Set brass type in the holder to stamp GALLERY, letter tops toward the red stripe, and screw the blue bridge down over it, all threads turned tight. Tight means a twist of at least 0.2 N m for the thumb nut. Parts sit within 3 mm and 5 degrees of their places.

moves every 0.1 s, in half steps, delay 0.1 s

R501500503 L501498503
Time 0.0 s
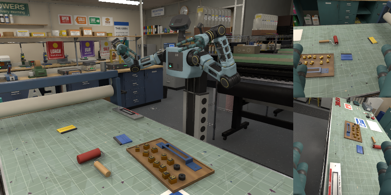C515 R462525645546535418423470444112t519434631i519566631m481566631r481434631e470558735 L552514534417538460454494589112t519566631i519434631m481434631r481566631e625563568

B501503497
B503511488
R502498501 L502500501 B507522476
B511533464
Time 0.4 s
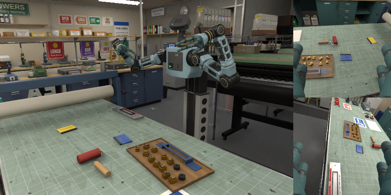C515 R461525646544535417422470446112t519434631i519566631m481566631r481434631e471558734 L549513533416538461456494590112t519566631i519434631m481434631r481566631e624563565

B515543455
B518551446
B520557440
B522560435
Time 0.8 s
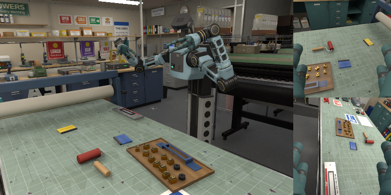C515 R461525642532535412415470457112t519434631i519566631m481566631r481434631e481558730 L532514518412538473468494595112t519566631i519434631m481434631r481566631e612563544

B523561434
B522561434
B521558437
B519553442
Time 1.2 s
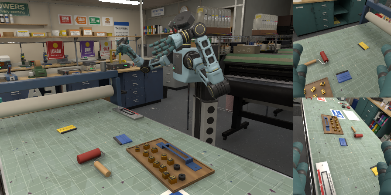C515 R459525638515536408408470473112t519434631i519566631m481566631r481434631e495558721 L506514503408539490487493599112t519566631i519434631m481434631r481566631e589563513

B516546451
B512537460
B509527471
B506516482
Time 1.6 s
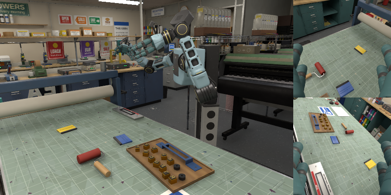C515 R457525635503536407406470486112t519434631i519566631m481566631r481434631e505558712 L485514495408539503500493600112t519566631i519434631m481434631r481566631e568563493

hold
hold
hold
hold
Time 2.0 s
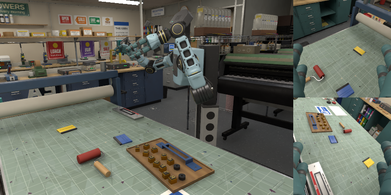C515 R457525636501535406405470488112t519434631i519566631m481566631r481434631e507558710 L482514495408538504502494600112t519566631i519434631m481434631r481566631e563563489

hold
hold
hold
hold
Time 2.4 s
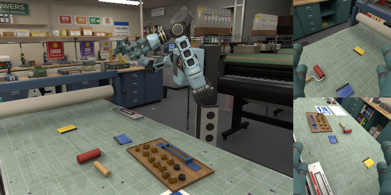C515 R457525635501536407405470488112t519434631i519566631m481566631r481434631e507558710 L482514495408538504502493600112t519566631i519434631m481434631r481566631e563563489

hold
Lt500509496i500491496m500501499r500499499
Lt500520490i500484492m500510503r500490503
Lt500525485i500484492m500517505r500483505
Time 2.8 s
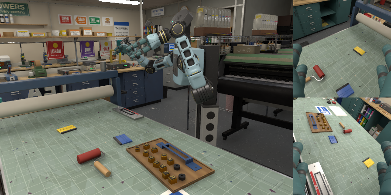C515 R457525635501535406405470488112t519434631i519566631m481566631r481434631e507558710 L482514495408538504502494600112t519570629i519431630m481435631r481565631e563563489

Li500485490m500517504r500483504
Li500486489m500517503r500483503
Lm500514501r500486501
Lm500512501r500488501
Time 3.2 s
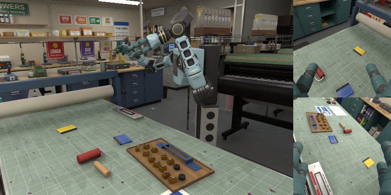C515 R457525635501535407405470488112t519434631i519566631m481566631r481434631e507558710 L482514495408538504502494600112t519592616i519413619m481453635r481547635e563563489

Li500497498m500510500r500490500
Lm500508499r500492499
Lm500506499r500494499
Lm500505499r500495499
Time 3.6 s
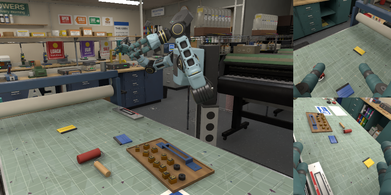C515 R457525635501535407405470488112t519434631i519566631m481566631r481434631e507558710 L482514495408538504502494600112t519592615i519408615m481464635r481536635e563563489

Lm500505498r500495498
Lm500505498r500495498
Lm500505498r500495498
Lm500505498r500495498
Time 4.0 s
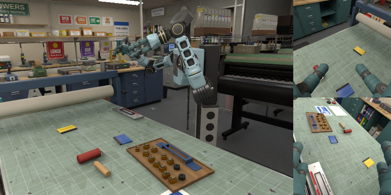C515 R457525635501535407405470488112t519434631i519566631m481566631r481434631e507558710 L482514495408538504502494600112t519592615i519408615m481470634r481530634e563563489

L504498502m500505498r500495498
L505498503
hold
hold
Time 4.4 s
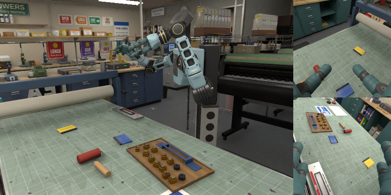C515 R457525635501535407405470488112t519434631i519566631m481566631r481434631e507558710 L483514495408538504502494600112t519592615i519408615m481475632r481525632e563563489

hold
R504498514506492506500t500506500i500494500m500494500r500506500 L507512495505502496500
R505496528513480514500t500512500i500488500m500488500r500512500 L514532487510504490500
R509492550528462529500t500512500 L524566470518506480500
R512488570540446540500t500511500i500489500m500489500r500511500e469420490 L533596456526506469500
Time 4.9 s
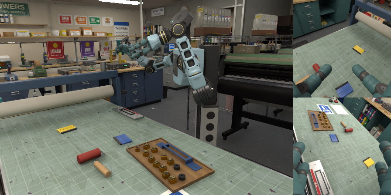C515 R457525637504538408407468483105t519440632i519561632m481561632r481439632e506556710 L483516494409540506503491600112t519592615i519408615m481475631r481525631e563564490

R516486587549434547500t500511500i500489500m500489500r500511500e475390500 L540620444529500459500
R517484594554428552500t500511500i500489500m500489500r500511500e491364516 L543628442528494454500e542522519
R520484593554428552500t500511500i500489500m500489500r500511500e519342531 L544626444524484452500e560506515
R520484593552430551500t500511500i500490500m500490500r500510500e546328537 L542620448520476452500e572490510
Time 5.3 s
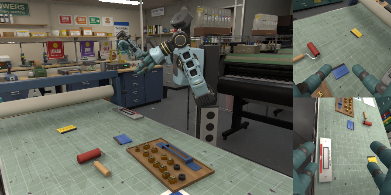C515 R459524650521563425430456444078t519454631i519548632m481548632r481452632e502540710 L489535486419556515500475597112t519592615i519408615m481475631r481525631e567571494

R521484596550432550500t500511500i500489500m500489500r500511500e567330532 L542620448515466451500e567490511
R521486603552432551500t500511500i500489500m500489500r500511500e576348519 L543626446512456449500e567484511
R520486605553430554500t500512500i500489500m500489500r500511500e578382515 L544630444508446452500e563484514
R521488603556428556500t500512499i500488499m500488499r500512499e577416517 L544632444505436453500e556486515
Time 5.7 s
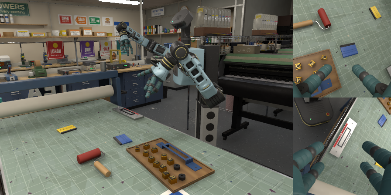C515 R462522666522588458475463410053t519467631i519536632m481536632r481464632e511512715 L496557476436576509475468591112t519592615i519408615m481475631r481524631e579570496

R522488601556426556500t500513499i500487499m500487499r500512499e573452529 L544632444501428457500
R525490600559424555500t500506500i500487500m500487500r500513500e573484542 L543634446497420460500
R525492600559424555500t500505500i500495500m500495500r500505500e571512553 L541634445492414464500
R523492599559424555500i500495500m500495500r500505500e576536562 L541634445490408469500
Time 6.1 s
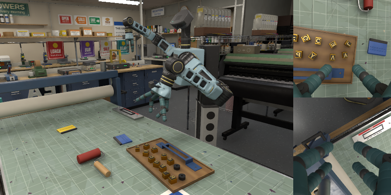C515 R465520685501600494524494403026t519481631i519523631m481523631r481477631e525502720 L504581465459591490434478572112t519592615i519408615m481475631r481524631e588568499

R522492597556426556500t500504499i500495499m500495499r500505499 L539630446487404474500
R522492594554428552500t500501500i500498500m500498500r500502500 L538626448486404481500
R520494580545442543500t500504499i500494498m500494498r500506498 L531606456485418485500
R516494559535456533500t500499500i500500501m500500501r500501500 L524578468487438491500
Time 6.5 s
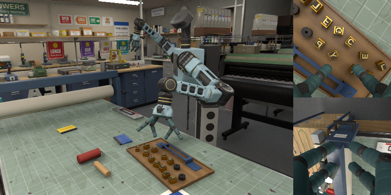C515 R468519702465592518558536427017t519484631i519517631m481517631r481482631e538510731 L512604455487594469404495526112t519592615i519408615m481476631r481524631e589568500

R510496535522474519500i500500501m500500501 L512544482491464495500
Rt500498501i500502501m500502501 L505520491
Ri500501500m500501500
L500500500500498500500
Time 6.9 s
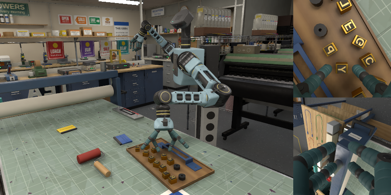C515 R470518710448582523564556447017t519483631i519517631m481517631r481484631e545519736 L515615451501593462400500498112t519592615i519408615m481476631r481524631e586569499

hold
hold
hold
hold
hold
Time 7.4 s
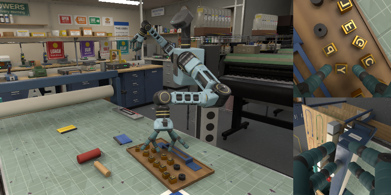C515 R470518710448582524564556447018t519483631i519517631m481517631r481483631e545519736 L515615451501593462400500497112t519592615i519408615m481476631r481524631e586569499

R504500500 L500500500
hold
R504498502499500502500
R504498502
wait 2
L503498504
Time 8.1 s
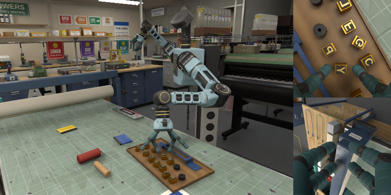C515 R470518710448582523564556447018t519483631i519517631m481517631r481483631e546519736 L515615451501593462400500497112t519592615i519408615m481476631r481524631e586569499

R502500501 L502500508
L502506513
L503514515
L503526511
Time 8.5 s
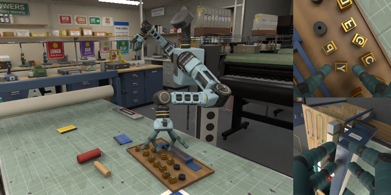C515 R470518710448582523564556447018t519483631i519517631m481517631r481483631e546519736 L515616452501593462400500497112t519592615i519408615m481476631r481524631e586569499

L503536506
L502534501
L502526501
L502514501
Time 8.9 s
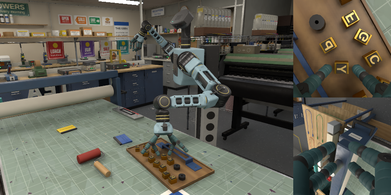C515 R470518710448582523564556447018t519483631i519517631m481517631r481483631e546519736 L515621453501593462400500497112t519592615i519408615m481476631r481524631e586570500

hold
hold
hold
Lm500508500r500492500
hold
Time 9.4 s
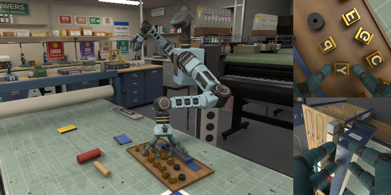C515 R470518710448582523564556447018t519483631i519517631m481517631r481483631e546519736 L515622453501593462400500497112t519592615i519408615m481476631r481524631e586571500

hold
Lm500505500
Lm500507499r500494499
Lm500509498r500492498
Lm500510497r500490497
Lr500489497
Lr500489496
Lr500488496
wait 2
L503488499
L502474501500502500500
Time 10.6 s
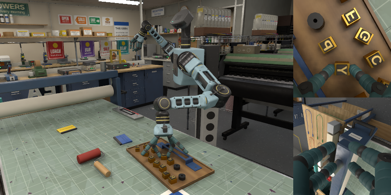C515 R470518710448582523564556447018t519483631i519517631m481517631r481483631e546519736 L515622453501593462400500497112t519592615i519408615m481481632r481518632e586571500

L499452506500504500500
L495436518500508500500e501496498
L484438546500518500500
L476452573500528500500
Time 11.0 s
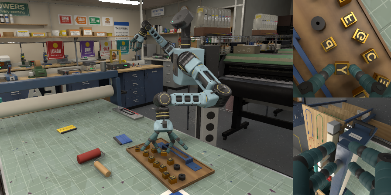C515 R470518710448582524564556447018t519483631i519517631m481517631r481483631e546519736 L515616454500593462400500499112t519592615i519408615m481481632r481518632e587570500

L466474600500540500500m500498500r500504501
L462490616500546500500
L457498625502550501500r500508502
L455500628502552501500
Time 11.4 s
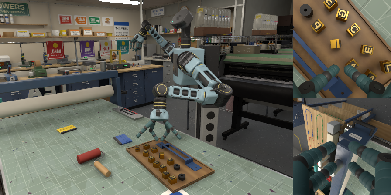C515 R470518710448582524564556447018t519483631i519517631m481517631r481483631e546519736 L509610468493592462402500519112t519592615i519408615m481486630r481513630e588569500

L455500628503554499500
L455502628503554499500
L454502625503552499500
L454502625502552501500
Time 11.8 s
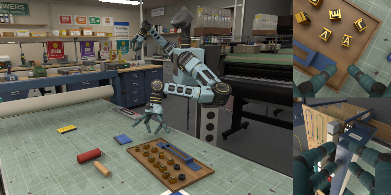C515 R470518710448582524563556447018t519483631i519517631m481517631r481483631e546519736 L501610490482592466412501548112t519592615i519408615m481484631r481517631e586567498

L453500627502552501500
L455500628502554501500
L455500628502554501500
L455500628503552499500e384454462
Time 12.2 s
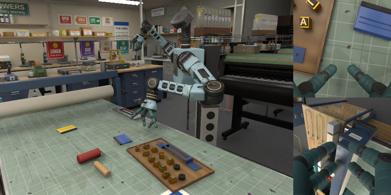C515 R470518710448582524563556447018t519483631i519517631m481517631r481483631e546519736 L493610512473592473431501572112t519592615i519408615m481484631r481517631e575563492

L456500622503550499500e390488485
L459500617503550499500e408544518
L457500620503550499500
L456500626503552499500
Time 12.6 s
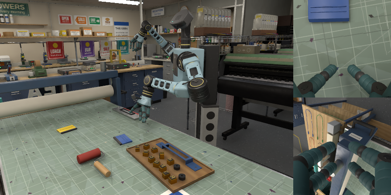C515 R470518710448582524564556447018t519483631i519517631m481517631r481483631e546519736 L485610533467592482455501590112t519592615i519408615m481484631r481517631e557561489

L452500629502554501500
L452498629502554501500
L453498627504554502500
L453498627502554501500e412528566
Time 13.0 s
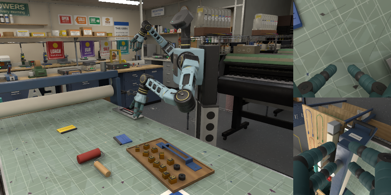C515 R470518710448582524563556447018t519483631i519517631m481517631r481483631e546520736 L477610555463593493485501599112t519592615i519408615m481484631r481517631e543577500

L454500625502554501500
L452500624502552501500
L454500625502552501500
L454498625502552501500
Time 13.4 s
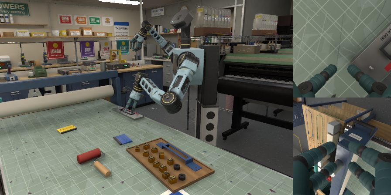C515 R470518711448582524563556447018t519483631i519517631m481517631r481483631e546520736 L469610577463593505516501599112t519592615i519408615m481484631r481517631e528581512

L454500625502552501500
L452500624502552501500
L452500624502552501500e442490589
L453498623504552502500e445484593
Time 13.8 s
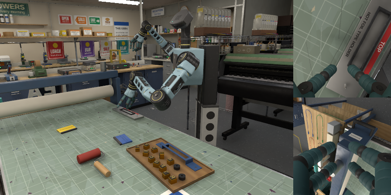C515 R470518711448582523563556447018t519483631i519517631m481517631r481483631e546520736 L460610599467593515545501589112t519592615i519408615m481484631r481517631e515581527

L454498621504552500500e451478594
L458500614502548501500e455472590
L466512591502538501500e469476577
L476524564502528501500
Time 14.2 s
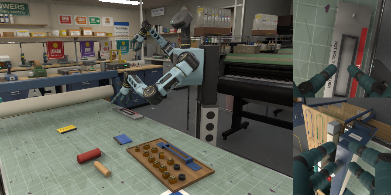C515 R470518711448582523563556447018t519483631i519517631m481517631r481483631e546520736 L452610620474593525570500572112t519592615i519408615m481484631r481517631e506577543

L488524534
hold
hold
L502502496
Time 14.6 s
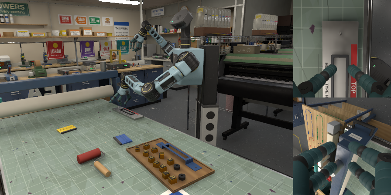C515 R470518711448582523563556447018t519483631i519517631m481517631r481483631e546519736 L449613629477593528578500562112t519592615i519408615m481484631r481517631e504575550

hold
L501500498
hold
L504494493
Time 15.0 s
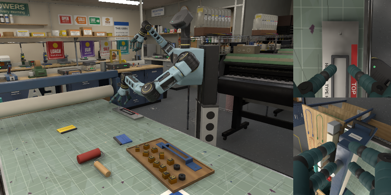C515 R470518711448582523564556447018t519483631i519517631m481517631r481483631e546519736 L449614629477593529578500563112t519592615i519408615m481484631r481517631e504576550

L509482480500498500500
L516478454496494498500
L527482426494490494500
L535490398492486493500
